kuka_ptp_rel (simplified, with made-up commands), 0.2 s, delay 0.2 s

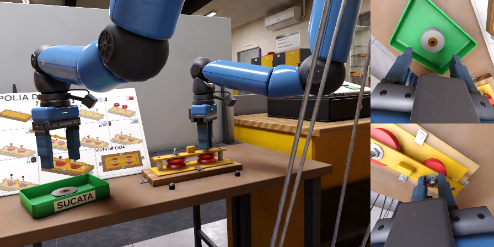R joints -6 3 100 0 -103 -11, 451 -175 81, 0 0 -100, 30 -96 0, 22. L joints -1 24 76 0 -100 23, 579 205 103, 0 0 -100, 37 -93 0, 70. Torso joints 764. Base. Camera -65 460 245, 68 -72 -12, -73 -68 -5

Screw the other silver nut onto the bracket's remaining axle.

R: PTP_REL {A1 0.07, A2 0.15, A3 -0.20, A4 0.08, A5 -0.01, A6 -25.27}
